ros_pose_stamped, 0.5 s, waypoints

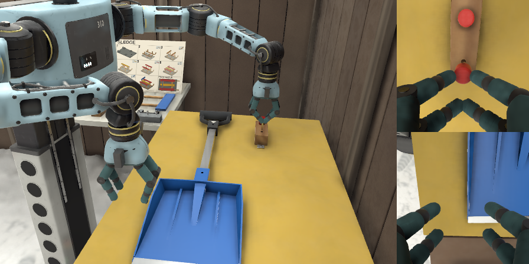R 358 -285 982, 0 0 -100, 99 17 0, 50, tips 19 -33 130, 19 33 131, -19 33 131, -19 -33 131. L 574 242 950, 0 0 -100, 99 17 0, 15, tips 19 15 130, 19 -15 130, -19 -6 126, -19 6 126. Base. Camera 659 -786 1409, -26 85 -45, 96 29 0
right_pose: {position: {x: 0.3579, y: -0.2850, z: 0.9821}, orientation: {x: -0.646, y: -0.763, z: 0.000, w: 0.001}}
right_gripper: {position: 0.0500}
right_thumb: {thumb_x: 0.0186, thumb_y: -0.0333, thumb_z: 0.1304}
right_index: {index_x: 0.0186, index_y: 0.0329, index_z: 0.1309}
right_middle: {middle_x: -0.0186, middle_y: 0.0328, middle_z: 0.1309}
right_ring: {ring_x: -0.0186, ring_y: -0.0327, ring_z: 0.1307}
left_pose: {position: {x: 0.5742, y: 0.2422, z: 0.9500}, orientation: {x: -0.644, y: -0.765, z: -0.001, w: 0.000}}
left_gripper: {position: 0.0146}
left_thumb: {thumb_x: 0.0191, thumb_y: 0.0153, thumb_z: 0.1298}
left_index: {index_x: 0.0186, index_y: -0.0155, index_z: 0.1301}
left_middle: {middle_x: -0.0186, middle_y: -0.0056, middle_z: 0.1263}
left_ring: {ring_x: -0.0186, ring_y: 0.0056, ring_z: 0.1260}
base: {forward: 0.0000, left: 0.0000, turn_left: 0.000}

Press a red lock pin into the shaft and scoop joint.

right_pose: {position: {x: 0.3580, y: -0.2851, z: 0.9820}, orientation: {x: -0.646, y: -0.763, z: -0.001, w: 0.001}}
right_gripper: {position: 0.0504}
right_thumb: {thumb_x: 0.0185, thumb_y: -0.0335, thumb_z: 0.1304}
right_index: {index_x: 0.0186, index_y: 0.0331, index_z: 0.1309}
right_middle: {middle_x: -0.0186, middle_y: 0.0331, middle_z: 0.1309}
right_ring: {ring_x: -0.0186, ring_y: -0.0329, ring_z: 0.1307}
left_pose: {position: {x: 0.5296, y: 0.1553, z: 0.9849}, orientation: {x: -0.772, y: -0.636, z: 0.000, w: -0.001}}
left_gripper: {position: 0.0001}
left_thumb: {thumb_x: 0.0190, thumb_y: 0.0014, thumb_z: 0.1240}
left_index: {index_x: 0.0186, index_y: 0.0072, index_z: 0.1193}
left_middle: {middle_x: -0.0186, middle_y: 0.0053, middle_z: 0.1213}
left_ring: {ring_x: -0.0186, ring_y: -0.0053, ring_z: 0.1203}
base: {forward: -0.0001, left: 0.0001, turn_left: 0.000}
